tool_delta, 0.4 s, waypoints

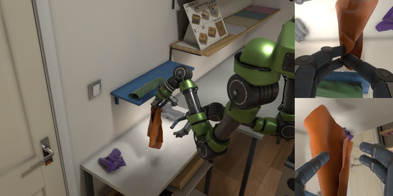R 156 911 1247, -78 59 -20, 25 0 -97, 48, tips 0 -32 145, 12 33 146, -12 32 146. L 62 765 1256, -23 87 43, -79 10 -61, 0, tips 0 7 143, 12 -7 145, -12 -6 145. Camera 1093, 1 50 87, 100 -1 0

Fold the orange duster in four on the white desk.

R486515520505498504493t500500500i500498500m500498500 L500500500t500495498i500503499m500504499
